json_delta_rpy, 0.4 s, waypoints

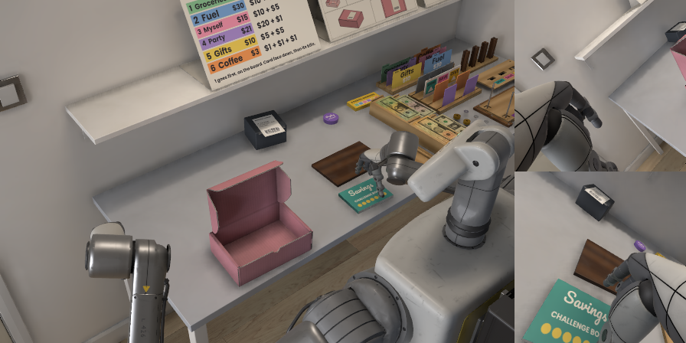R 603 -384 64, 1 0 -100, 98 -20 1, 74, tips 9 -10 133, 16 112 134, 7 47 80, -11 43 72. L 560 423 296, 22 -6 -97, -94 25 -23, 34, tips 13 -16 134, 16 -85 135, 7 -47 80, -11 -43 71. Base. Camera -284 642 1198, 64 -44 -63, -59 -81 -3

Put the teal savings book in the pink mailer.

{"right": {"position": {"x": 3.0, "y": 0.8, "z": -47.4}, "rotation": {"roll": -0.3, "pitch": -0.3, "yaw": 0.1}, "thumb": {"thumb_x": -0.5, "thumb_y": -0.1, "thumb_z": -0.1}, "index": {"index_x": 0.0, "index_y": 0.0, "index_z": 0.1}, "middle": {"middle_x": -0.1, "middle_y": -0.5, "middle_z": -0.7}, "ring": {"ring_x": -0.2, "ring_y": -0.1, "ring_z": -0.2}}, "left": {"position": {"x": 0.2, "y": 0.0, "z": -0.2}, "rotation": {"roll": 0.0, "pitch": -0.1, "yaw": 0.0}, "thumb": {"thumb_x": -0.5, "thumb_y": 0.2, "thumb_z": 0.0}, "index": {"index_x": 0.0, "index_y": -0.2, "index_z": 0.0}, "middle": {"middle_x": 0.0, "middle_y": 0.5, "middle_z": -0.1}, "ring": {"ring_x": 0.0, "ring_y": 0.3, "ring_z": 0.3}}, "base": {"forward": 0.2, "left": 0.0, "turn_left": 0.0}}
